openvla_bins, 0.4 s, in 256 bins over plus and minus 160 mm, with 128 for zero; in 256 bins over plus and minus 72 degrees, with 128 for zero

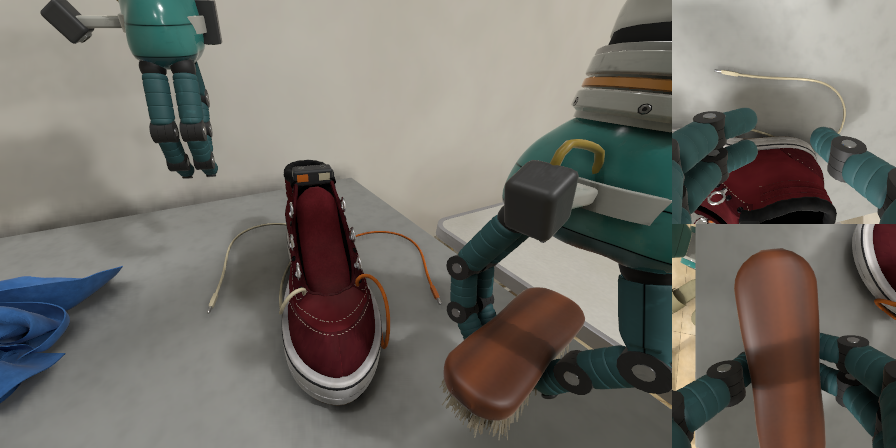R 123 85 202, -13 89 44, -56 -43 71, 27, tips 0 -22 145, 12 21 145, -12 23 147. L -146 -77 319, -3 79 61, -20 -60 77, 34, tips 0 26 145, 12 -25 146, -12 -25 146. Base. Head -12 30. Camera 1061, 0 -86 -50

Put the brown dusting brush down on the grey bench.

127 130 127 127 133 131 25 128 128 128 128 128 128 128 128 128 128 128 128 128 128 128 68 128 128 128 128 128 128 128 128 128 128 128 128 128 128
